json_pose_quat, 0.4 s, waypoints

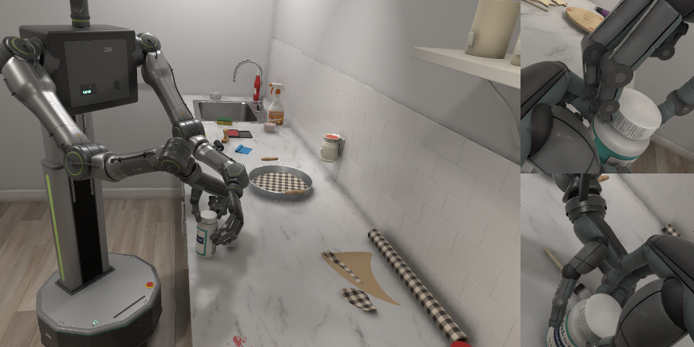R 783 -113 1047, 0 0 -100, 40 92 0, 44, tips 17 22 148, 28 84 149, 8 84 149, -12 49 68, -26 48 61. L 784 -113 987, -22 -84 -50, -97 26 0, 56, tips 18 -17 148, 25 -91 149, 5 -91 149, -15 -87 145, -33 -87 130. Camera 1440 -909 1667, -48 78 -42, 83 55 8
{"right": {"position": [0.783, -0.113, 1.047], "rotation": [0.001, -0.203, -0.979, 0.001], "gripper": 0.044, "thumb": [0.017, 0.022, 0.148], "index": [0.028, 0.084, 0.149], "middle": [0.008, 0.084, 0.149], "ring": [-0.012, 0.049, 0.068], "little": [-0.026, 0.048, 0.061]}, "left": {"position": [0.784, -0.113, 0.987], "rotation": [0.395, 0.528, -0.687, 0.304], "gripper": 0.056, "thumb": [0.018, -0.017, 0.148], "index": [0.025, -0.091, 0.149], "middle": [0.005, -0.091, 0.149], "ring": [-0.015, -0.087, 0.145], "little": [-0.033, -0.087, 0.130]}}

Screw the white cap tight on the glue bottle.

{"right": {"position": [0.782, -0.113, 1.045], "rotation": [0.003, -0.570, -0.821, 0.000], "gripper": 0.029, "thumb": [0.021, 0.042, 0.144], "index": [0.027, 0.074, 0.147], "middle": [0.007, 0.073, 0.146], "ring": [-0.012, 0.051, 0.067], "little": [-0.025, 0.048, 0.061]}, "left": {"position": [0.784, -0.113, 0.988], "rotation": [0.396, 0.528, -0.687, 0.304], "gripper": 0.041, "thumb": [0.020, -0.058, 0.137], "index": [0.024, -0.067, 0.144], "middle": [0.005, -0.076, 0.145], "ring": [-0.014, -0.083, 0.144]}}
